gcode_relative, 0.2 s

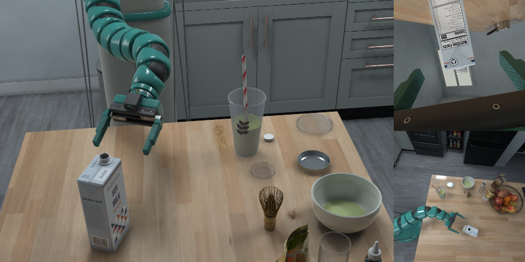R 844 17 190, 87 -35 -34, 38 93 0, 110. Camera 1893 148 928, -83 3 -56, 6 100 -4

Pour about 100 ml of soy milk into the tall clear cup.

G91 G1 X-0.5 Y0.2 Z-17.8
